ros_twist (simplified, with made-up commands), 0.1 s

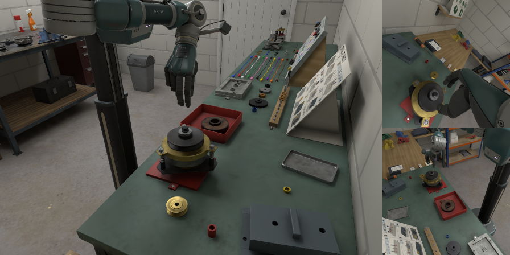R 423 -252 243, 0 0 -100, 19 -98 0, 50, tips 15 15 125, 24 80 126, 7 80 125, -10 41 66, -22 39 59. Base. Camera 713 -849 534, -37 78 -51, 91 42 -2

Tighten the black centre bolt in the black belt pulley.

twist: {linear: {x: -0.003, y: 0.039, z: 0.111}, angular: {x: 0.00, y: 0.01, z: 0.48}}
gripper: {position: 0.052}
thumb: {thumb_x: 0.000, thumb_y: 0.000, thumb_z: 0.000}
index: {index_x: 0.000, index_y: 0.000, index_z: 0.000}
middle: {middle_x: 0.000, middle_y: 0.000, middle_z: 0.000}
ring: {ring_x: 0.000, ring_y: 0.000, ring_z: 0.000}
little: {little_x: 0.000, little_y: 0.000, little_z: 0.000}
cmd_vel: {linear: {x: 0.000, y: 0.000}, angular: {z: 0.00}}
